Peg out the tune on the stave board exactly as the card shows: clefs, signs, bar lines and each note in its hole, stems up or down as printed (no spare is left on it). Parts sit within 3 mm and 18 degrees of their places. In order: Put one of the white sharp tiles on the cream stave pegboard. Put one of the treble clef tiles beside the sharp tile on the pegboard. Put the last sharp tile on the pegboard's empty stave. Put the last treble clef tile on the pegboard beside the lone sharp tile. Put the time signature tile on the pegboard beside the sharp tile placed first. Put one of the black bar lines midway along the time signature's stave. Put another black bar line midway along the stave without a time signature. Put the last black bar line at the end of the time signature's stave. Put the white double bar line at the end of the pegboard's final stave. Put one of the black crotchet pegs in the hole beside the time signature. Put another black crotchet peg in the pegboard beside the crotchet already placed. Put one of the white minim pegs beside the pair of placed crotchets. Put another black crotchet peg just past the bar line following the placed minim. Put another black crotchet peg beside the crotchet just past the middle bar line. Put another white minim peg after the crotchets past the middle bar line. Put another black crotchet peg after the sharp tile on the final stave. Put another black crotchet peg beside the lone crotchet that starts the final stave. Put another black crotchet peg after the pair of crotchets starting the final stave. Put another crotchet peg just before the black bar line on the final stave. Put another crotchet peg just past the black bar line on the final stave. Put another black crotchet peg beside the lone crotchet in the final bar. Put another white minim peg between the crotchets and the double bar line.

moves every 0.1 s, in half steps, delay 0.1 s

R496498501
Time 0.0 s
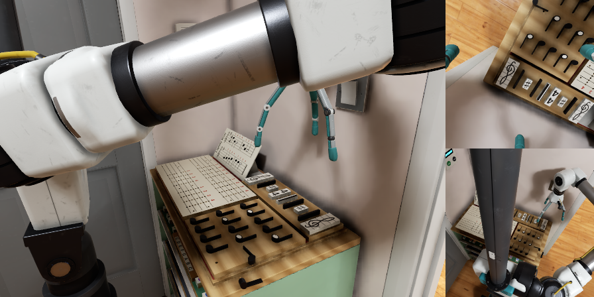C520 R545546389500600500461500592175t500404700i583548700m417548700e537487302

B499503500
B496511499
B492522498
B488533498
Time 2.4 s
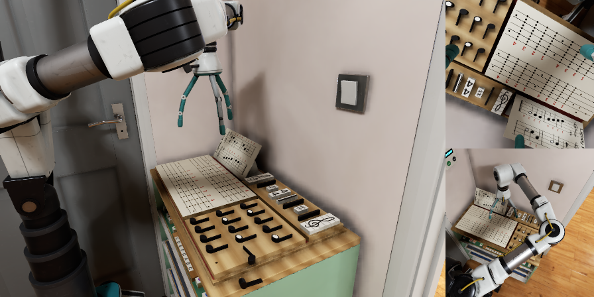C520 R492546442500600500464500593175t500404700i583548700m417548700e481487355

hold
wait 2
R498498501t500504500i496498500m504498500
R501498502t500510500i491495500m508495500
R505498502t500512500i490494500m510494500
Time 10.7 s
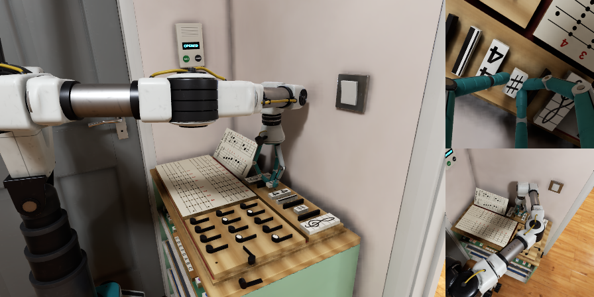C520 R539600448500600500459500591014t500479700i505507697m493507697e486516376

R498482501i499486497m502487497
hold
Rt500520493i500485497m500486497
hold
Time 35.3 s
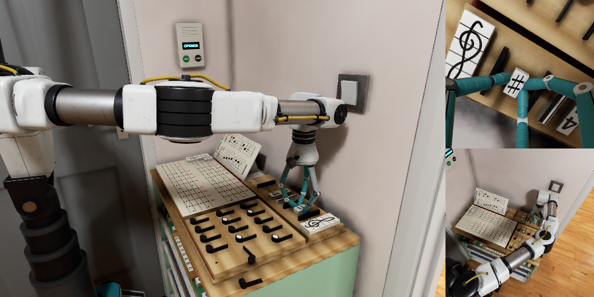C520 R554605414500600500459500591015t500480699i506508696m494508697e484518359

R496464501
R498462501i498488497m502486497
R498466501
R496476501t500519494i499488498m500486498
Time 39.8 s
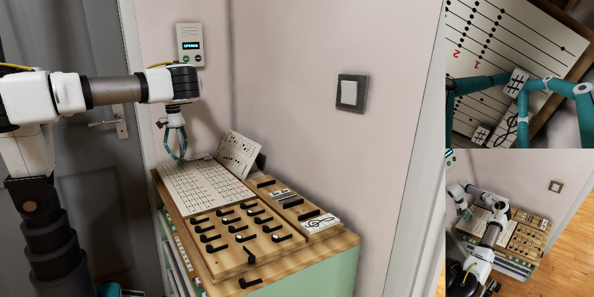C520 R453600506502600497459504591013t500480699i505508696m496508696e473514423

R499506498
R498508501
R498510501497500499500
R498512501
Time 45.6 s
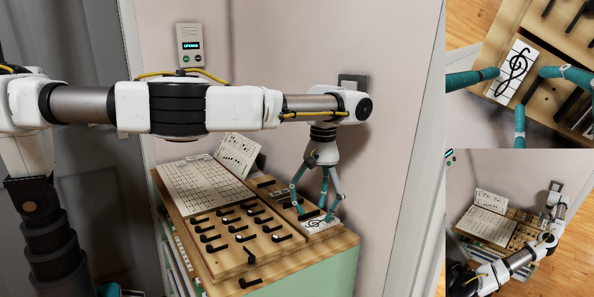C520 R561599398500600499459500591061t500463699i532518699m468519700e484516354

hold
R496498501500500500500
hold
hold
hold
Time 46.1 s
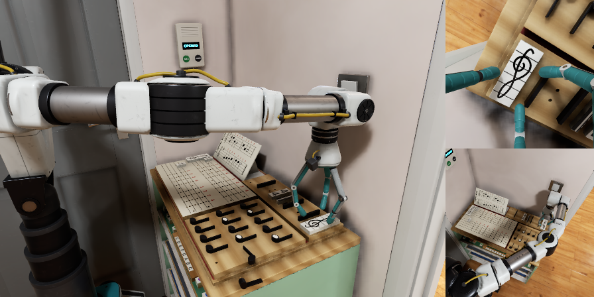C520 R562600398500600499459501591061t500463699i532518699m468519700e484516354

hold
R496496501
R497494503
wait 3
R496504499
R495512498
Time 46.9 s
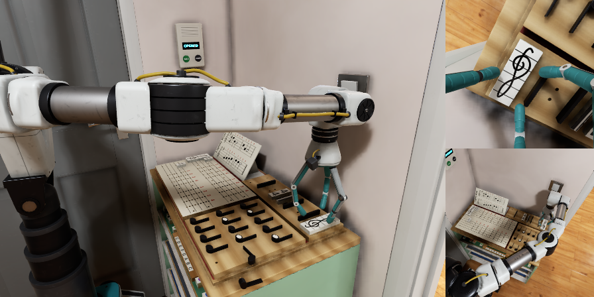C520 R562599398500600499459501591061t500463699i532518699m468519700e484516355

R495522498
R495526498
R496522499
R496514501
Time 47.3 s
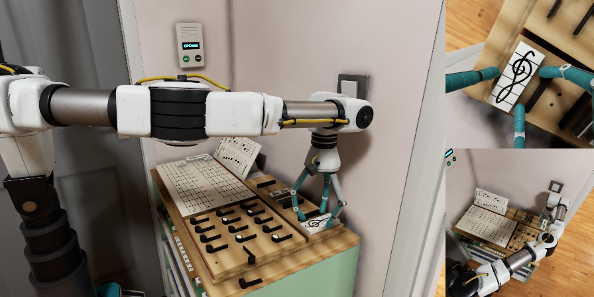C520 R561603398500600499459501591061t500463699i532518699m468519700e483517354

hold
hold
hold
Rt500505500i496498500m504497500
Rt500509500
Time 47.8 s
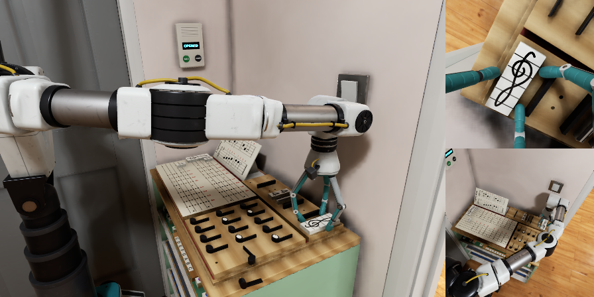C520 R561605398500600499459501591061t500463699i532518699m468519700e483519355

Rt500504500i496498500m504497500
Rt500499500i496497500m505498500
Rt500501500i499499500m502499500
Rt500509499i491495498m509495498
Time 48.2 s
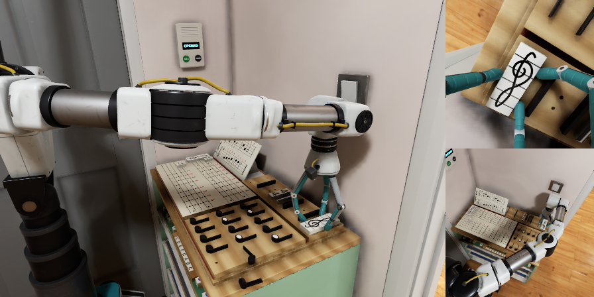C520 R561605397500600499459501591052t500466699i528516700m472516700e483519355

Rt500516497i484491495m515491495
Rt500518495i480488493m519488493
R496494501t500518495i487489495m514488495
R496488501t500520496i488488496m513488496
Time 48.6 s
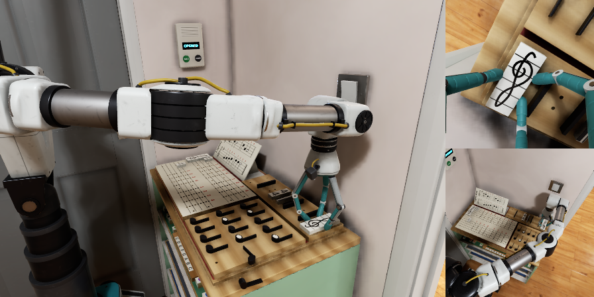C520 R561605397500600499459501591038t500468699i517514697m483514697e483519355

R496478501
R496466501t500520495
R496462501t500517496i494491498m506490498
R496460501t500513497i499493499m500493499
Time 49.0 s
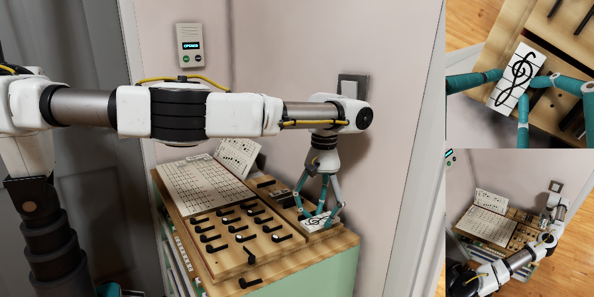C520 R561603397500600499459501591033t500468699i513514697m488514697e483517354

R496470501t500510498i503495500m497495500
Rt500508499i505496501m495496501
Rt500506499i506497501m494497501
Ri506497501m494497501
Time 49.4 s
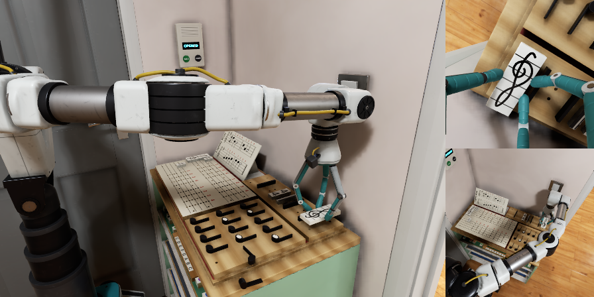C520 R561598398500600499459501591036t500468699i515515697m486515697e483515354

Rt500505500i505498501m495498501
Rt500507499i499496499m501496499
Rt500511498i492493497m508493497
R492494503i491493497m509493497
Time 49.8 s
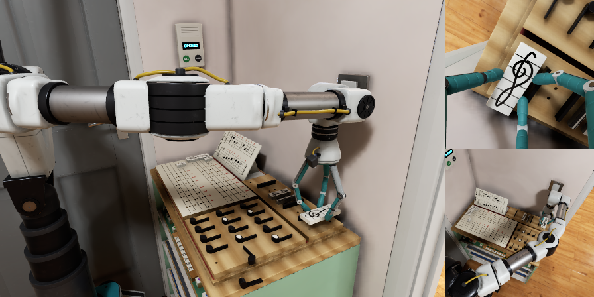C520 R561598398500600499459501591041t500468700i519516698m482516699e483515354

R486492509t500509498i493495498m507495498
R470490523t500508498i499497499m501497499e496492489
R453490542t500506499i502498500m498498500e498490488
R431490564t500504499i504499501m496498501e497488486
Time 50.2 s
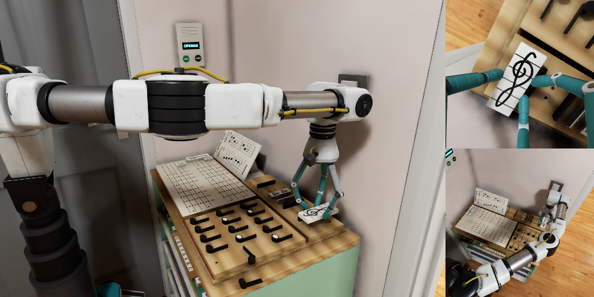C520 R560597399500600499459501591037t500469700i515515697m485516697e483514353

R414490581
R402490591t500505499i500497500m500496500
R397492593i497495499m503496499
R396496596t500506499i496495498m504496498
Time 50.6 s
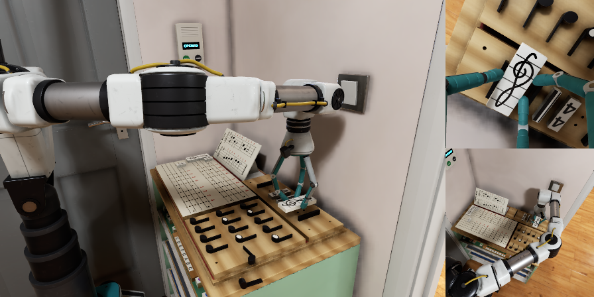C520 R547596411501600499459501591040t500469699i517517698m483516698e483512350

R396496597503500501500i497496499
R394496598t500505499i499497499m501497499
R396496596
R394498596t500506499i498496499m502496499
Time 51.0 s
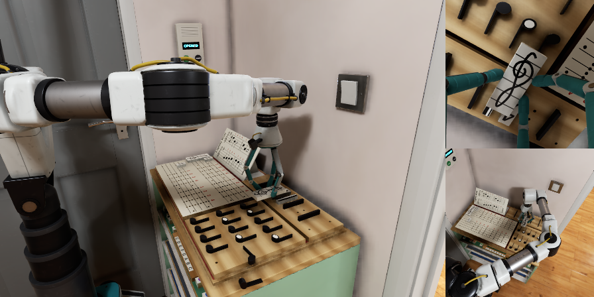C520 R530596427501600500459500591038t500469700i516516698m484516697e483511352

R396498597t500507499i495495499m504495499
R396498597t500508498i494495498m506495498e510496558
R396498597t500508499
R396498597t500507499i499497500m501497500
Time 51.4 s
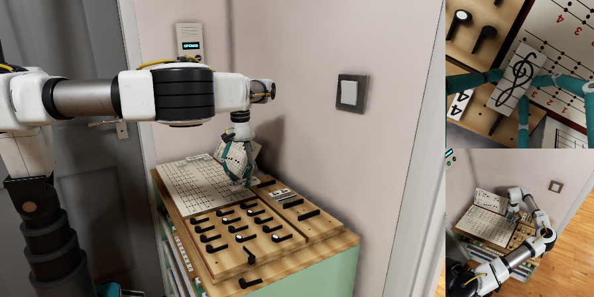C520 R512596444501600500459500591037t500469700i515516697m485516697e485511360

R396498596t500507499i504495501m496495501
R396498596t500506499i506496501m494496501
R396498596t500505499i506496501m494496501
R396498597t500504499i506498501m494497501
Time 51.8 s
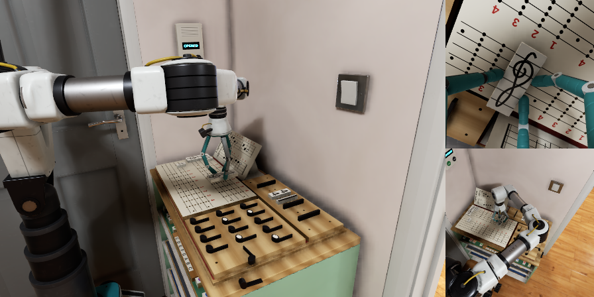C520 R495596460500600500459500591038t500469700i516516698m484516698e486510373

R396498597i503498500m496498500
R396498597t500507499i497496499m503496499e489498597
R396498596t500511498i491493497m509494497
R396498596t500516496i485490495m515491495
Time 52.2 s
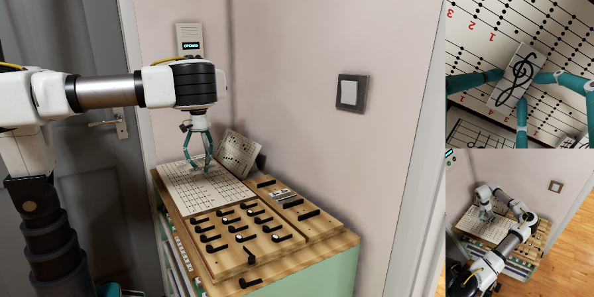C520 R477596477500600500459500591042t500468700i520516698m480516699e485510389

R396498597t500515496i487491495
R396498597t500512497i495493498m505494498
R396498596t500509499i503495501m497495501
R401500592t500507499i506496501m494496501
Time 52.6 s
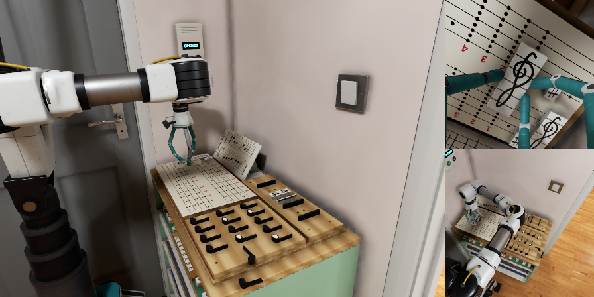C520 R460596493500600500459500591034t500470699i512516696m488516697e480510408

R409502585t500505499i507496501m493496501
R426508568t500505499i507497501m493497501
R447510548t500504499i506497501m494497501
R469514528t500506499i501496500m499496500
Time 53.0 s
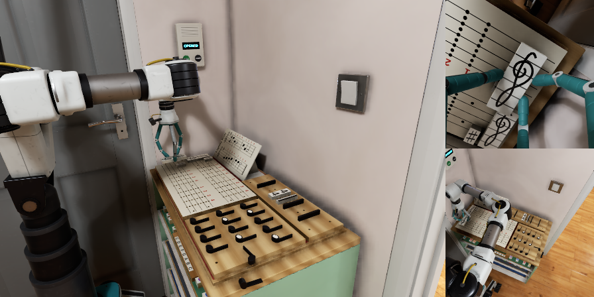C520 R444596508500600500459500591040t500469700i518516698m482516698e472512424

R484514514t500509498i494494498m506493498
R493510505t500513497i489492496m511492496
R496506501
Rt500512497i494494498m507493497
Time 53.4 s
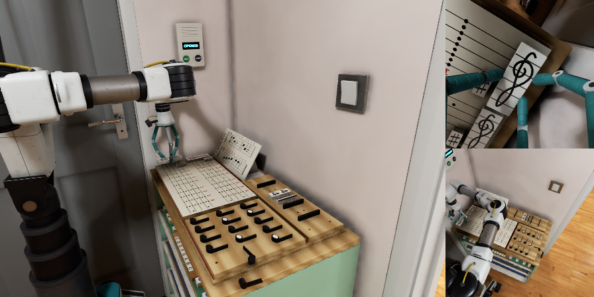C520 R440599511500600500459500591039t500469700i517515698m483516698e470513428

Rt500510498i500493500m500493500
R498500501t500508498i502494500m498494500
Rt500507499i503495501m497495501
Rt500506499i504496500m496496500
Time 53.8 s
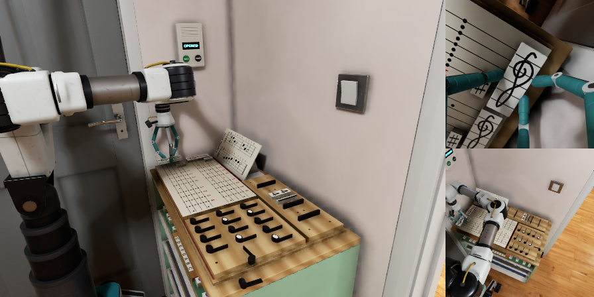C520 R440599511500600500459500591037t500469699i516516698m485516697e470514428

hold
Rt500506499i503497500m496497500
R497498499t500508499i499496500m500495500
Rt500512498i494493498m506493498
R499500498t500514497i491491497m510491497
Rt500513497i495491498m505491498
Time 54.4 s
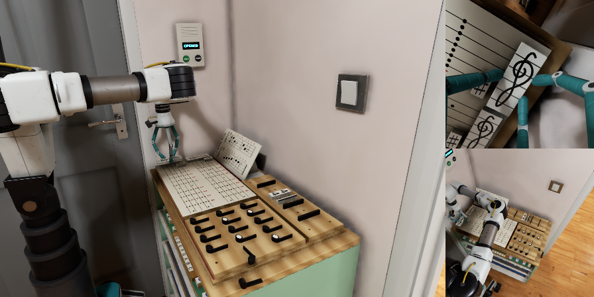C520 R440600511500600500459500591038t500469700i517515698m484515698e470514428

Rt500510497i499493499m500493499
Rt500508498i503495500m496495500
Rt500506499i504496501m496496501
Rt500507499i503496500m498496500
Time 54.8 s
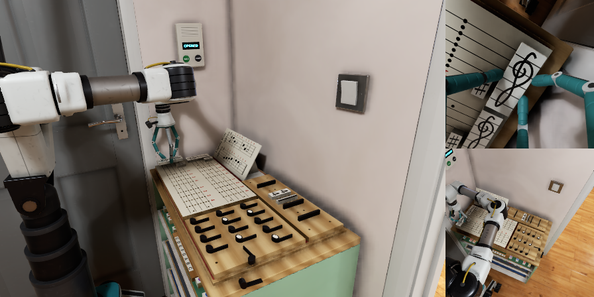C520 R441600511500600500459500591038t500469699i517515698m483515698e470514428

Rt500511498i497493499m503493499
R498500501500498500500t500511498
R498502501i497494499m503494499
R498506501t500509498i499495499m501496499
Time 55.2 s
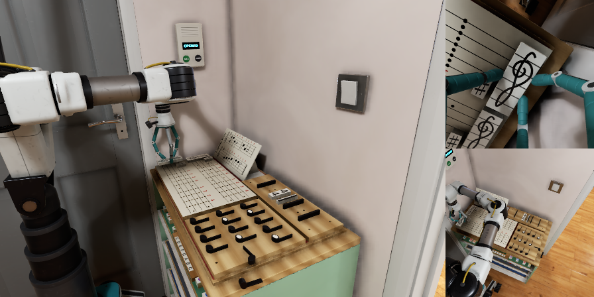C520 R441600511500600500459500591038t500468700i517515698m484515698e470514428

R497508499t500508499i501497500m499497500
R497510499t500507499i502497500m498497500
R497512499t500506499i502497500
R498514501i502497500m498497500
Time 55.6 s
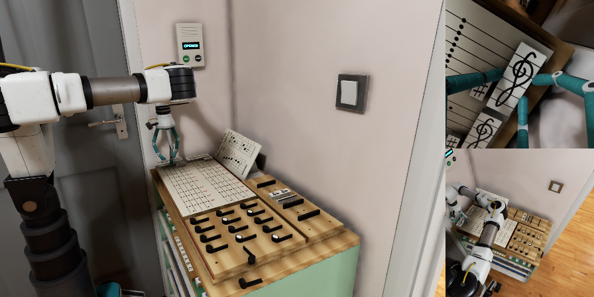C520 R441602511500600500458500591039t500469700i518516698m483516698e470515428

R498512501i503496500m497496500
R498508501t500507499i502496500m498496500
Ri501495500m499495500
Rt500509498i498494499m502494499
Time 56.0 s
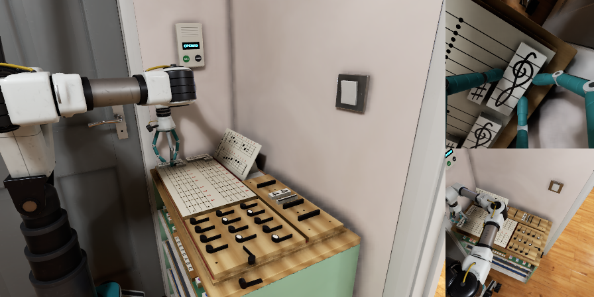C520 R441604511500600500458500591040t500469700i518516698m482516698e470516428

hold
Ri499495499m501495499
Rt500506499i500496500m500497500
Rt500502500i500499500m500499500
Rt500499500i501500500m499500500
Rt500499500i501500500m499500500
Rt500498500i502501500m498501500
Rt500498500i503501500m497501500
Rt500494500i508503500m492503500
Ri510502501m490503501
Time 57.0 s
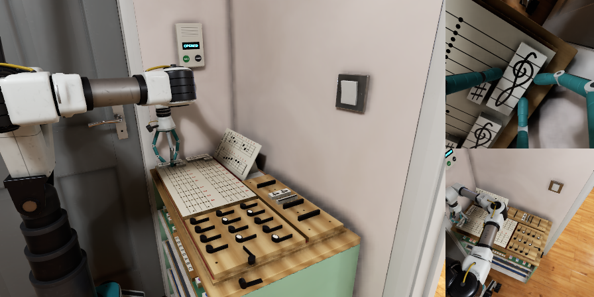C520 R441604511500600500458500591046t500466700i520517698m480517698e470516428

Rt500498500i509501501m491501501
Rt500501500i506500501m494500501
hold
R498494501
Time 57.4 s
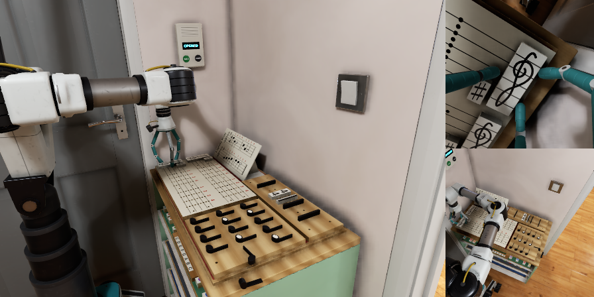C520 R441604511500600500458500591060t500462700i531519699m470519699e470516428

R498490501m499500500
R498484501
R497478499
R499474498499498498500
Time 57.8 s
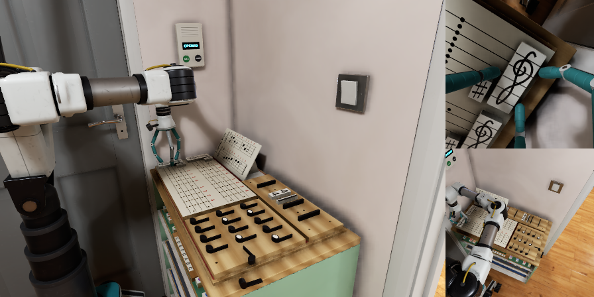C520 R441602511500600500458500591061t500463700i531519700m469519699e470515428

R504474494499492498500t500503500i498498500m502498500
R521478482498478501500t500506500i496497500m504497500
R542484468498462501500i496497500
R570490450500442500500t500506500i496497500m504498500
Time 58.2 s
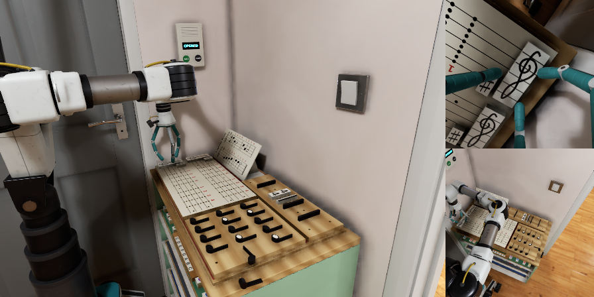C520 R443598509500600500452500588054t500467700i529517700m471517700e471513427

R588494436500424500500t500502500i499499500m501499500
R601496425500410500500t500507498i493496498m507496498
R607496418500404500500t500502500i498499500m502499500
R611498417500402500500t500505499i495497499m505497499
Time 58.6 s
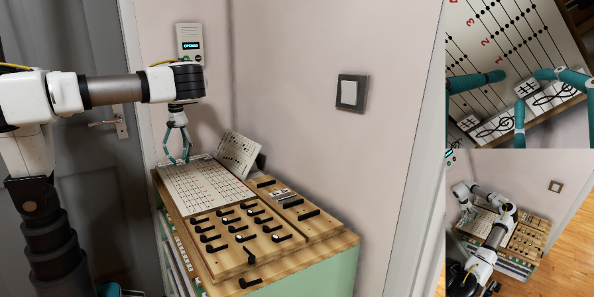C520 R458598498500600500419500558042t500473699i524513699m476514699e477512415

R611498417499400498500t500498501i501501501m499501501
R611498417497400499500
R611498417497400499500
R611498417497400499500
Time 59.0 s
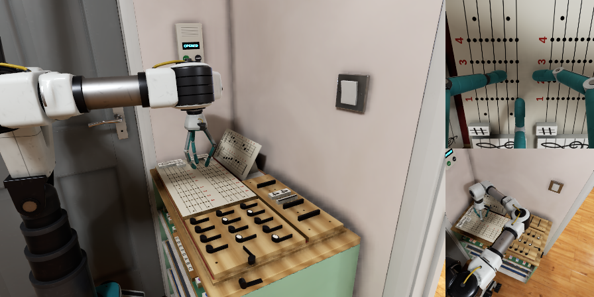C520 R478597484500600500400500504042t500472700i523514699m476514699e483512398

R611498417500400500500
R611498417500400500500
R611496417500400500500
R611496417499398498500
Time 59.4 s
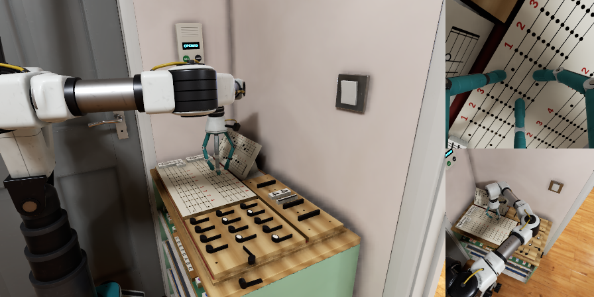C520 R497598470500600500415500448043t500472700i524514699m476514699e485513384

R611496417499398498500
R611498417499398498500
R611498417499400498500
R611498417499400498500
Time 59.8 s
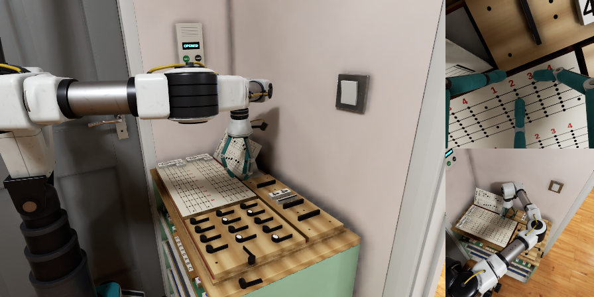C520 R517597456500600500458500409043t500472700i524514699m476514699e486514373

R610500420499400498500
R603502424499406498500
R592506430499414498500
R572506445499432498500
